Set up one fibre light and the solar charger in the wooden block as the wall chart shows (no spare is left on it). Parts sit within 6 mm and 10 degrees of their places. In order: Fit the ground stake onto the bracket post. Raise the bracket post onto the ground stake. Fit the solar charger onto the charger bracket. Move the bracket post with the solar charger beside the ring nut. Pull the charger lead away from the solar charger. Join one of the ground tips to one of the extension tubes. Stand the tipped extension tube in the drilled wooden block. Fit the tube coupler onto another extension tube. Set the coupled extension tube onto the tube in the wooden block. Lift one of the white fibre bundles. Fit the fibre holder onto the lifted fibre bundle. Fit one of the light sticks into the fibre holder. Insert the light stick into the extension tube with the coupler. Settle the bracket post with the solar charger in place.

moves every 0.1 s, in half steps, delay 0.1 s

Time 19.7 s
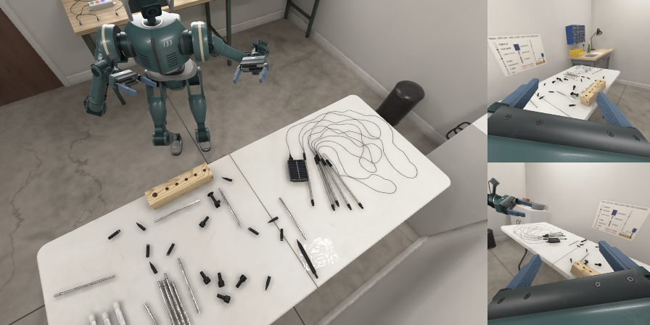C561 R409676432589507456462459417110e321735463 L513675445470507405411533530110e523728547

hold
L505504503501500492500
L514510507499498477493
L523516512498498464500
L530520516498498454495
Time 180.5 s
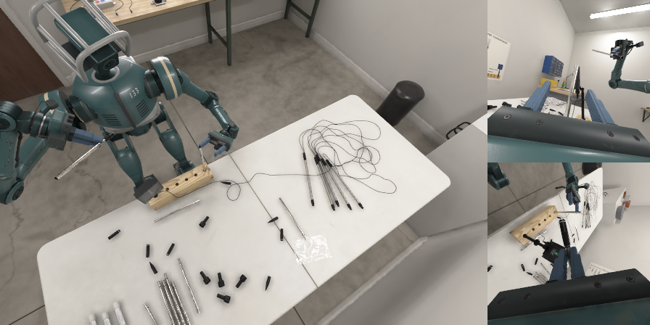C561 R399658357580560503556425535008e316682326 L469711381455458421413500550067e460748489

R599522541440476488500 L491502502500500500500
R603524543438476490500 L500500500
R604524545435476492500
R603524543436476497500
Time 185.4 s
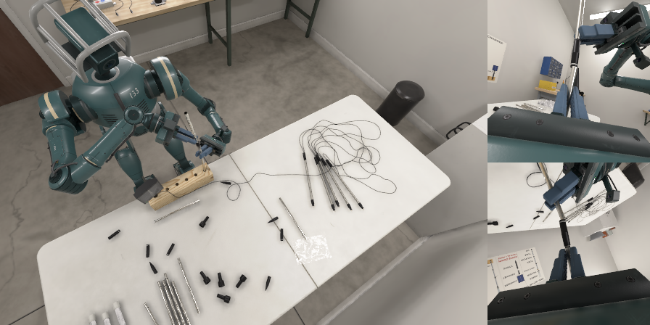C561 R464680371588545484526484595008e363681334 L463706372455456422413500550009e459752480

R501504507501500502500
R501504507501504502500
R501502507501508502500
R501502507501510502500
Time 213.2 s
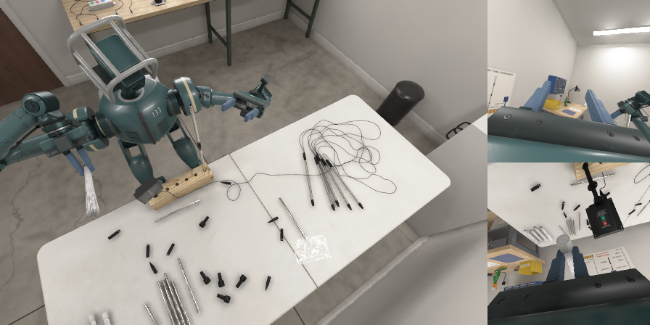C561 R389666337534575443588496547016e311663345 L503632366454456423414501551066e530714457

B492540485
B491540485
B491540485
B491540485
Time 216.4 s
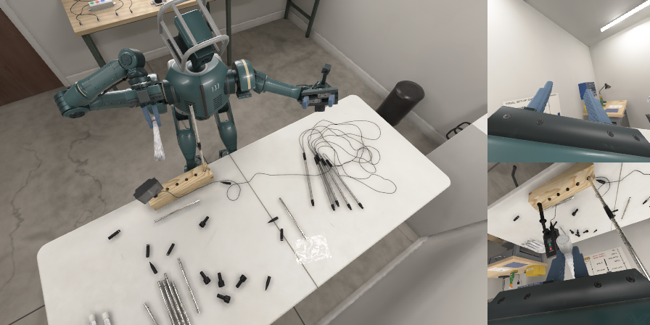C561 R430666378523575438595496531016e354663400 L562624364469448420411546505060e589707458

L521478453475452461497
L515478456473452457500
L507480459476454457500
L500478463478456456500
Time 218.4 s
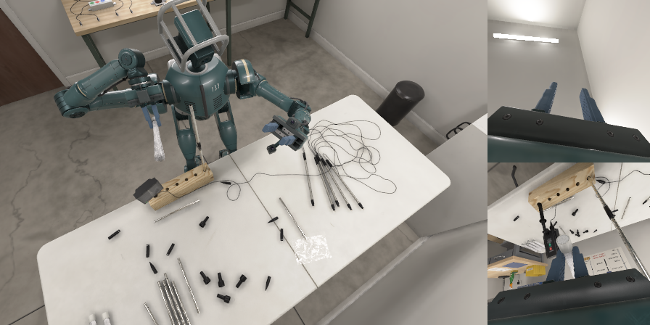C561 R430666378523575438595496531016e354663400 L516623335442438447575485435044e570697423

L408556492467486444497
L410564493466488442500
L410570493465490443500
L414576492465492443500
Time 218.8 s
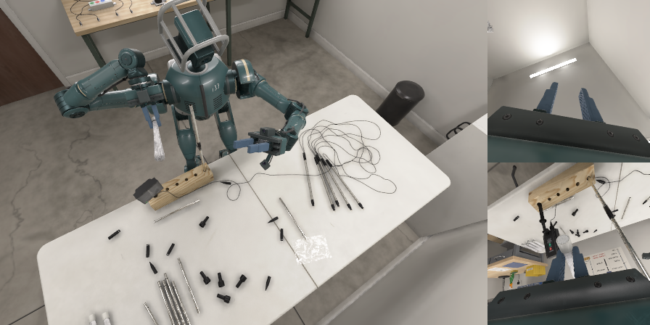C561 R430666378523575438595496531016e354663400 L499634333425452454566445450041e565696419

L417582495465492443500
L421588497463494442500
L428590496465498443500
L435594495466500442500
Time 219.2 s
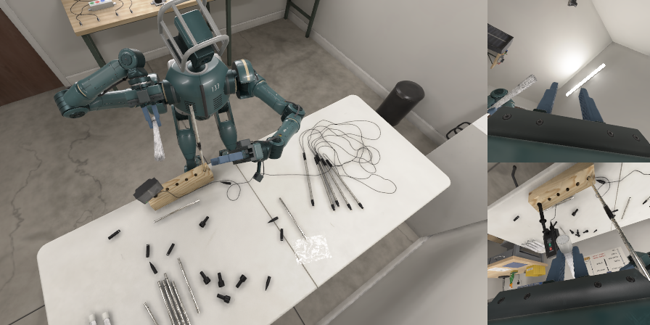C561 R430666378523575438595496531016e354663400 L481653332412476460537411472041e561694416

L441600496466502442500
L446604496465504443500
L452604494465506443500
L459608493465508441500
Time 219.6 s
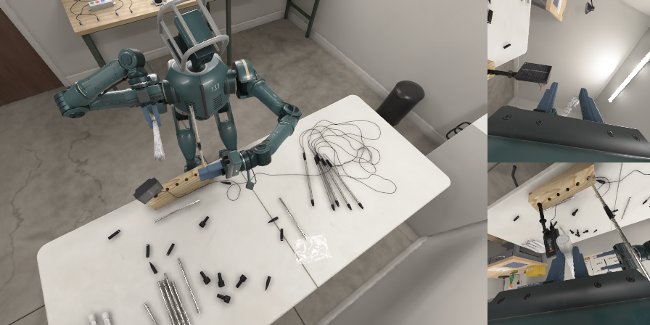C561 R430666378523575438595496531016e354663400 L469674331407505464495400497041e556692412

L468608493466510442500
L478606493466510442500
L484604490468512441500
L491602489470514441500
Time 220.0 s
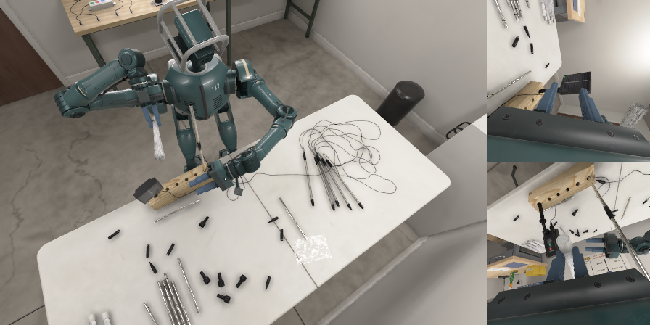C561 R430666378523575438595496531016e354663400 L462700329415540465450418526041e550689409

L498600489470514441500
L505598485470516441500
L513594484470516441500
L523598480471518435500
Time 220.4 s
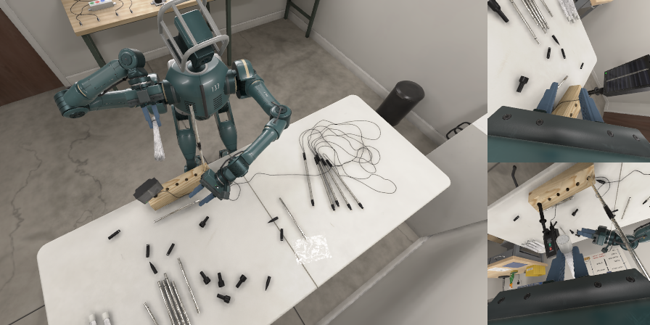C561 R430666378523575438595496531016e354663400 L463719326432563463428449546041e544686407

L529602478470520431500
L527592479476516441500
L523578483483510459500
L513564491492506478500
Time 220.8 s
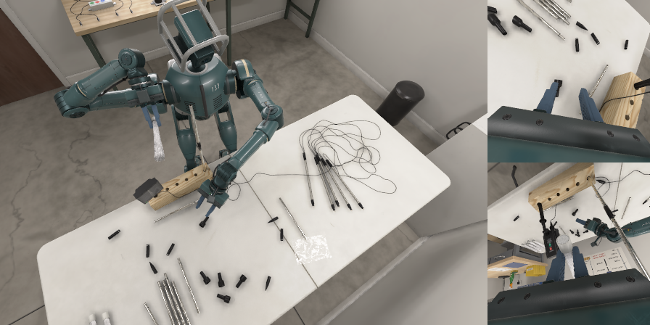C561 R430666378523575438595496531016e354663400 L469739322460581457421494562041e536685404

L504548499
L501528502
hold
hold
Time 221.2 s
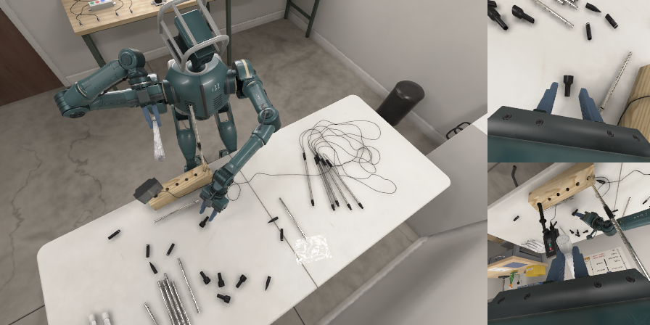C561 R430666378523575438595496531016e354663400 L470748321464582455422500563041e535688403

hold
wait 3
L496514498500494500500
L495530497500488500500
L492544497500484500500
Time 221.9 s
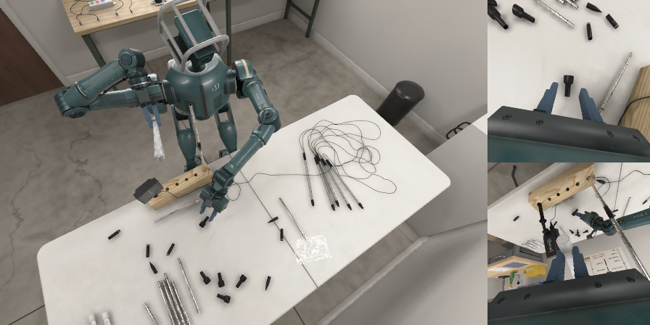C561 R430666378523575438595496531016e354663400 L469749321465582454421500561041e534688403

L493548498500482500500
L497544500500488500500
L500536500
L502520499500498500500
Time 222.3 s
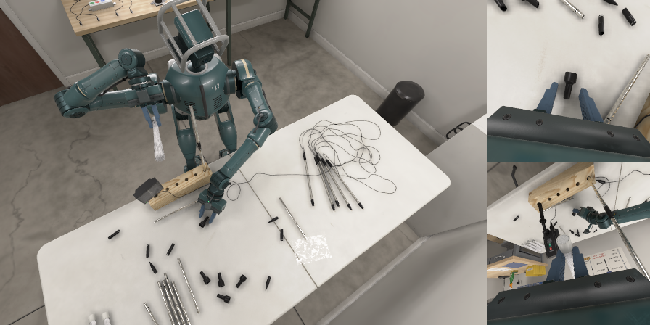C561 R430666378523575438595496531016e354663400 L468759321470582451415500553041e531691402

hold
hold
hold
hold
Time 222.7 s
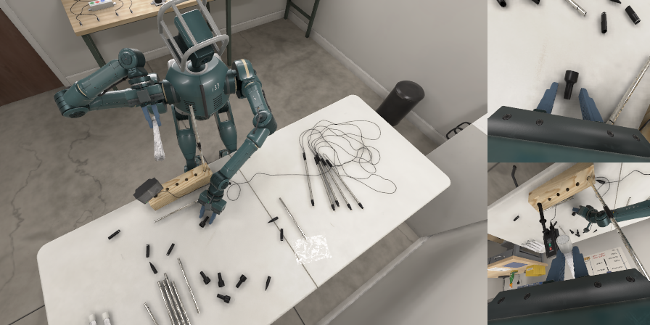C561 R430666378523575438595496531016e354663400 L468759320470581450414500552041e531690402

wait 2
L500506500
L500502500503500500460e494494500
L500500500e494492500
Le499502498
hold
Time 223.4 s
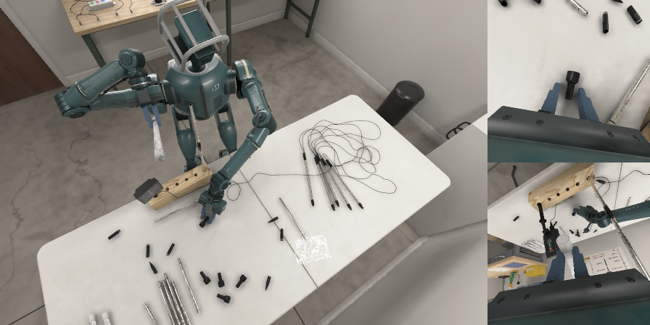C561 R430666378523575438595496531016e354663400 L469759320470582451414500552023e530690402

hold
hold
R502500496 L500496500
R510500475506500495500 L500476500
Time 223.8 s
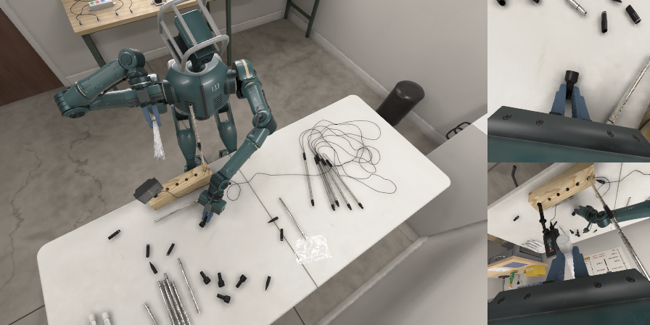C561 R430666377523575438595496531016e354663400 L468759320470582451414500552012e530690402

R521500448512500490500 L500448500
R533498422515502484500 L501424502501494507500
R540498405518502482500 L501412507503486516500
R546498391523502480500e540506463 L502398517508478528500
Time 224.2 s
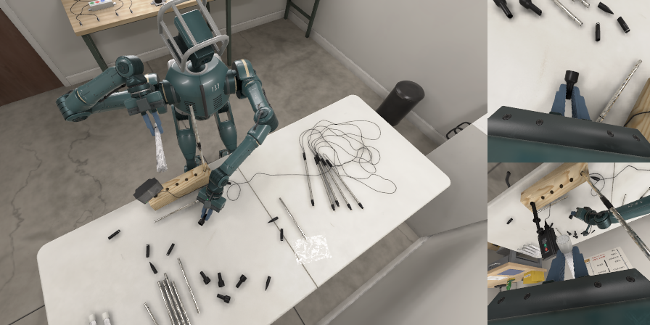C561 R435666365529578445595485529016e359665394 L468747321469581450413496549012e533682404

R550496380526504478500 L502386527514470538500
R550496378527504479500 L503380534517466544500
R552498379527504479500 L503382537517466544500
R557504388526504481500 L503386537518468542500e540450540
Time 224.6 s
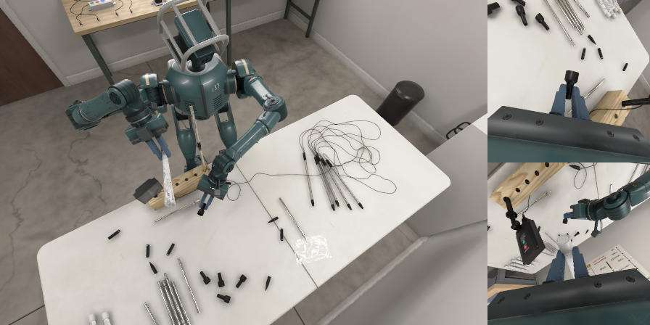C561 R447665336542583463591463521016e373666385 L469719328456574449410463524012e543671411

R563512398527504482500 L502392536520470541500
R576530414527504482500 L502390536520472541500
R592550429528506484500 L503386534521472543500
R598562448528506487500 L503390534522474541500
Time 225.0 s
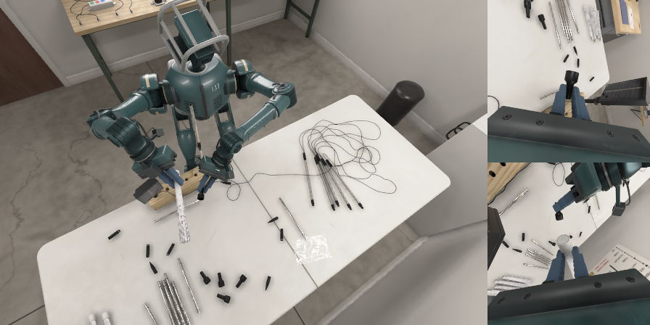C561 R459670319550583477586451510016e396667378 L469698335447567448421438501012e550663419

R596560468525504486500 L503402531521478537500
R565542502519502489500 L502418527519482531500
R525516539510502494500 L503432521517486525500
R497498542 L498456513510492518500
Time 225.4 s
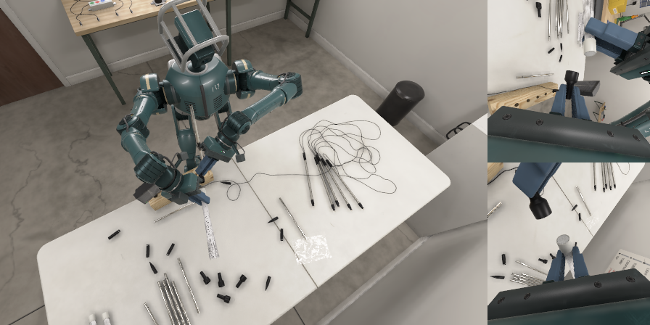C561 R476681315556582489582443499016e406672375 L470679341438560448441422479012e554658425

R494496521502500499500
L502500499
R501500502
hold
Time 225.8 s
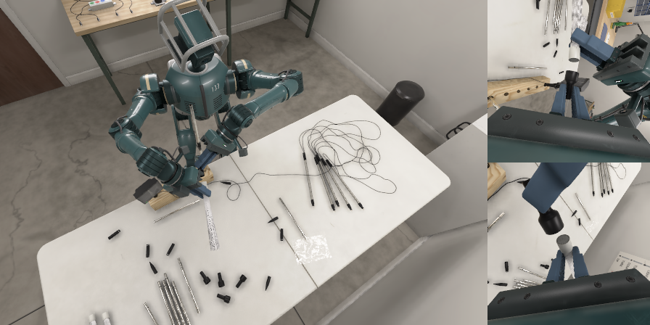C561 R475680319557582490582443498016e403672375 L470675342436558449446419476012e554658425

hold
hold
R494496511501500502500
R489492520501502502500
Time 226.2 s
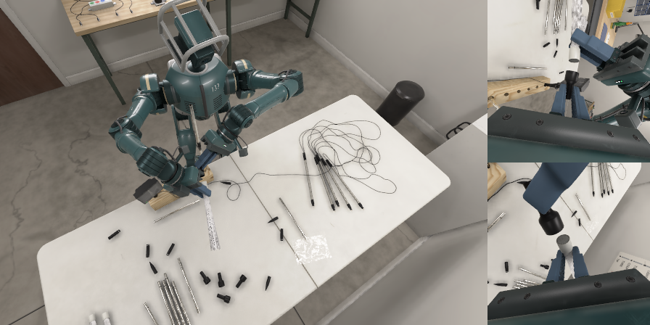C561 R475680319557582490582443498016e402672375 L470675342436558449446419476012e554658425

R490492516
hold
hold
hold
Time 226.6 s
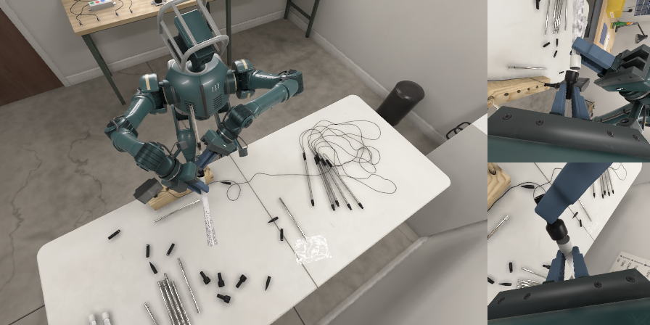C561 R473679322556582490582443497016e400672375 L470675342436558449446419476012e554658425

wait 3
R500500506
R498500513501502502500
R496500511
R497500505 L502500499
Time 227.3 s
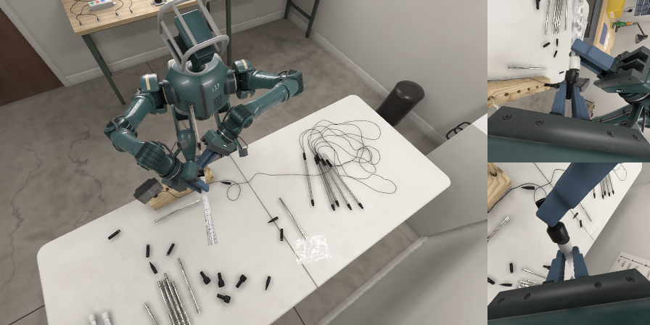C561 R473679324556582490582444496016e398672375 L470675342436558449446419476012e554658425

R500502503 L500500497500498500500
R500504503
R500506503500498503500
R498506501499496508500 L502500499
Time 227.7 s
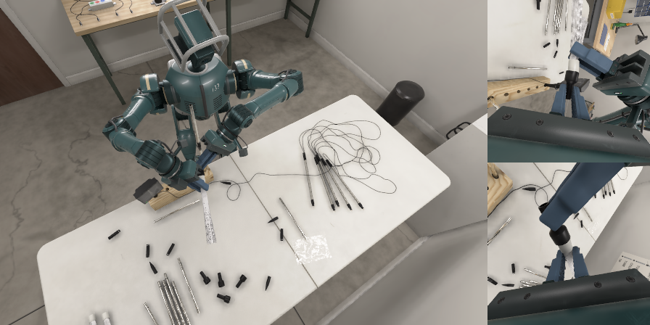C561 R473679324556582490583444496016e398672375 L470675342437558448446419475012e554658425

R498506501498496513500
R498506501495498510500
R500502500492500497500
R502500499490500485500
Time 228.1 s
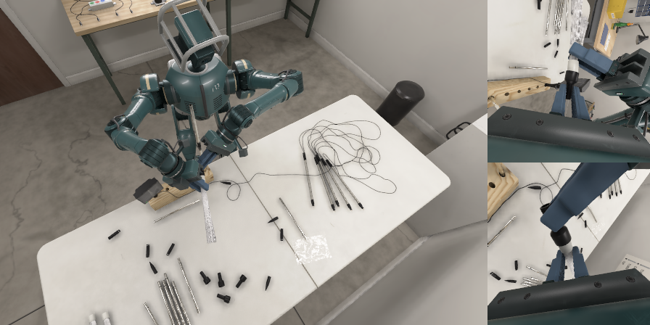C561 R473680324551585489586449499016e399672376 L470676342437558449446420475012e554658425

R502496499485500479500
R502494499483502477500e445520500
R503492500486502478500
R501494502492500481500 L500496497
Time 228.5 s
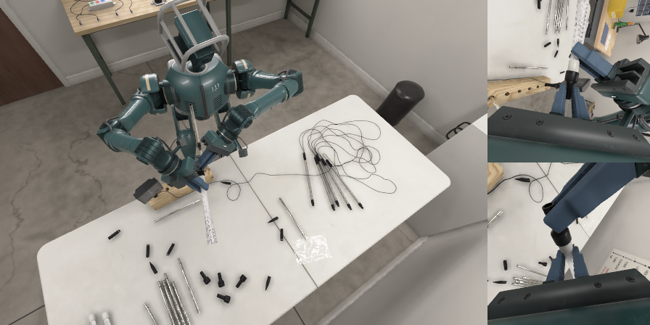C561 R473678324563575480577437503016e388676375 L470675342437558449446420475012e554658425

R503496503493494495500 L500498497
R501498504492492512500
R500496506489496520500
R497498503487502522500 L502498499
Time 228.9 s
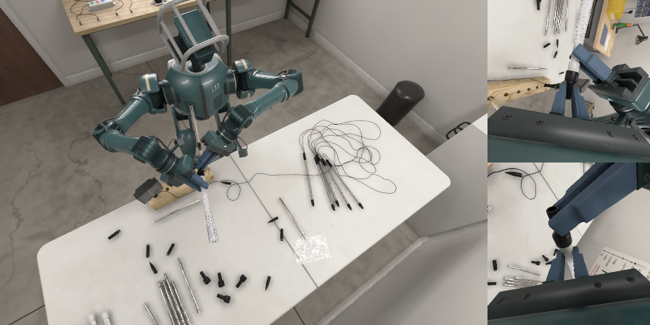C561 R473677325562575477578439511016e389674376 L470675342437558448447419475012e554658425

R494500502494506518500
R495502504500506513500 L502502499500500497500
R498502504503502500500
R500500506505498488500 L502502496
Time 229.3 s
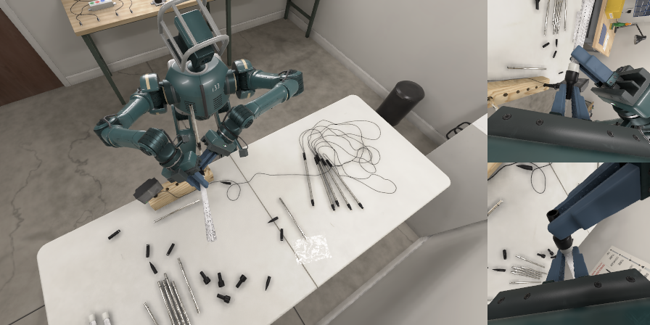C561 R473677325555579474583445509016e390672376 L470675342436557448446419476012e554658425

R498500504505498488500
R500500503
hold
hold
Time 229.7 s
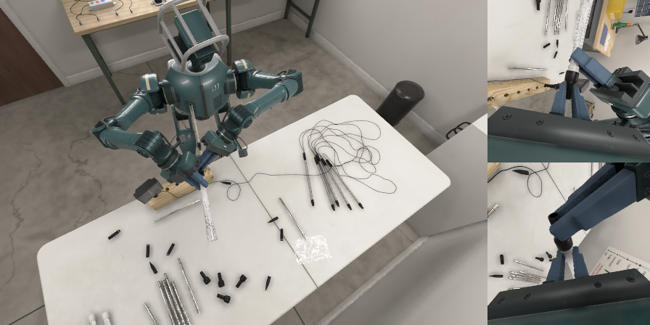C561 R473677325560576476580440508016e388674376 L470675342437558448446420475012e554658425

R500498506504500489500 L500500500
R499498511506500482500
R497500508500498506500
R497500505493498532500
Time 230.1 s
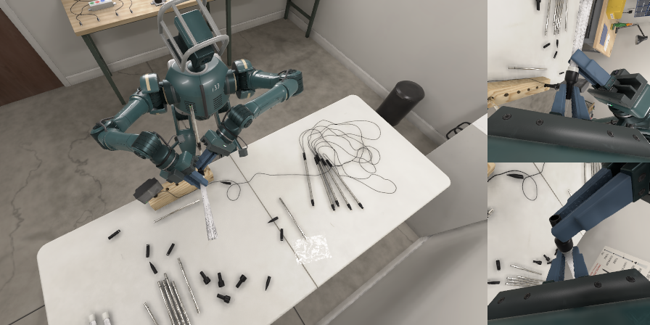C561 R472677326563574477577437508016e386675376 L469675342437558448446420475012e554658425

R501500507497500521500
R499500508506500495500
R498500507508500488500
hold
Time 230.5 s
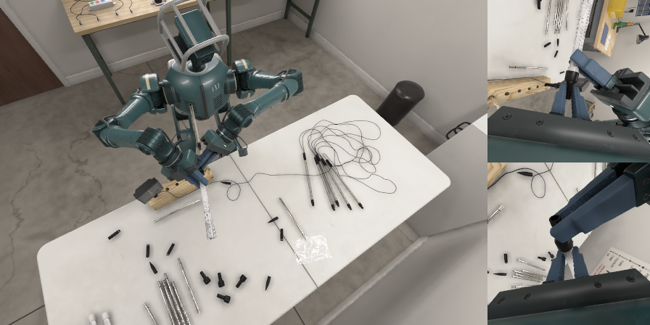C561 R472677327559577477580441507016e388674376 L469675342437559449446420475012e553658425

L506500495
hold
hold
R499498508504498499500 L504502489
R499498514507496499500 L505502485497496500500
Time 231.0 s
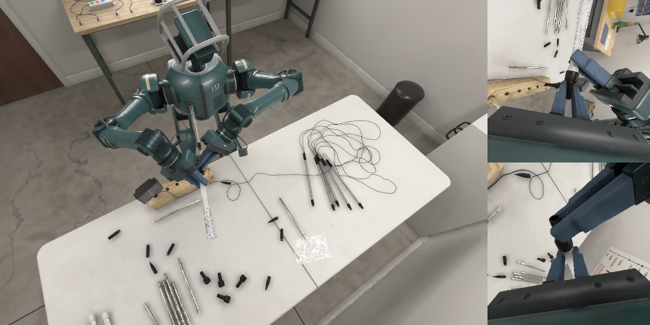C561 R472677327559577477580441507016e388674376 L470675342437558449446420475012e554658425

R500498518504494499500 L507502481496494498500
R500494524502492499500 L510502475494492500500
R498494528503494500500 L512502471494490500500
R499494533507496502500 L515504466493490498500
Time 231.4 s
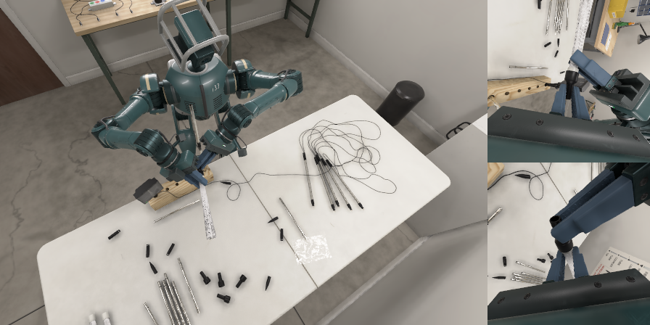C561 R471678327560577477580440507016e387674376 L469675342437559449446420474012e553657425

L517504464
R505494533507492502500
hold
R503492531 L518502466
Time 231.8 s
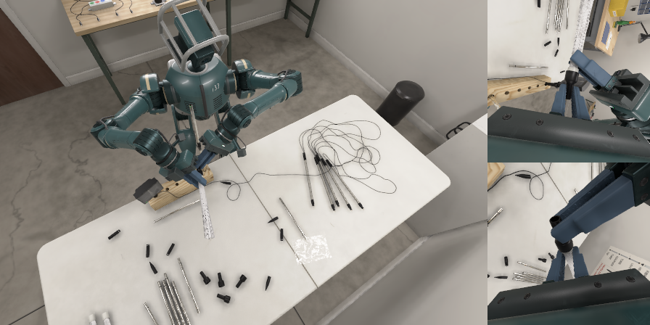C561 R471678327559577477580440506016e387674376 L469675342437559450445420474012e553657424

R504494523504494502500 L515502474493492501500
R506496513 L514500483494494500500
R507496508503496500500 L511500488494496500500
R503498503500496500500 L505500493496498501500
